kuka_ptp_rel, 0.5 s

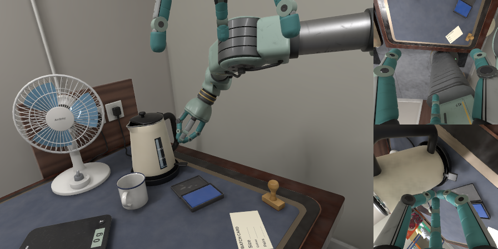R joints 92 5 113 79 95 90 -91, 611 -485 142, 58 14 -80, -72 54 -43, 5, tips 0 -11 147, 9 5 147, -9 5 147. L joints 123 -2 -88 71 -104 126 -58, 447 -71 462, 0 0 -100, 0 -100 0, 142, tips 0 82 147, 71 -41 147, -71 -41 147. Torso joints 372. Camera 439 252 462, 19 -92 -34, -98 -16 -11

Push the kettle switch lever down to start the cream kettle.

R: PTP_REL {A1 -5.10, A2 0.87, A3 0.91, A4 -4.56, A5 4.93, A6 -2.75, A7 1.56}
R: GRIP(5.5)
